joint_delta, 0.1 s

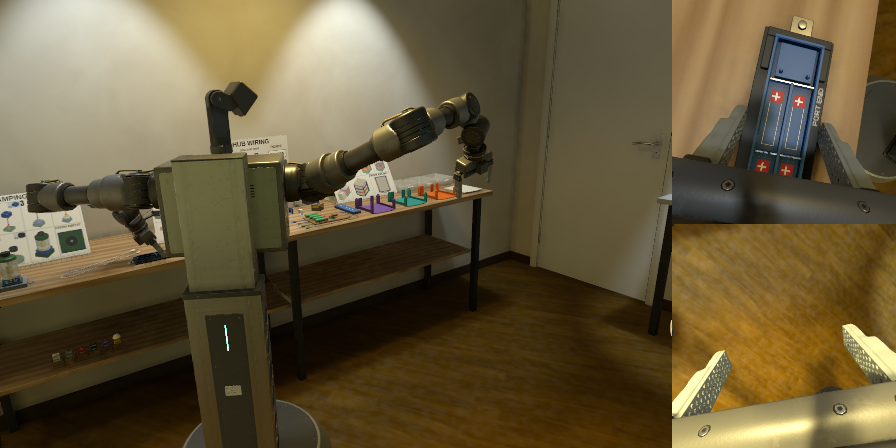R joints 56 139 -60 89 -69 33 -146, 104 -778 296, 41 -14 -90, 36 -88 30, 110. L joints 76 75 -91 118 -51 2 -112, 448 361 22, 24 -44 -86, -88 -48 0, 70. Torso joints 661. Base. Camera -1342 -272 623, 96 -4 -28, -5 -100 -4

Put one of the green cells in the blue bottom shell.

R500500499499500500499500 L519506513513476509520500 B500500500
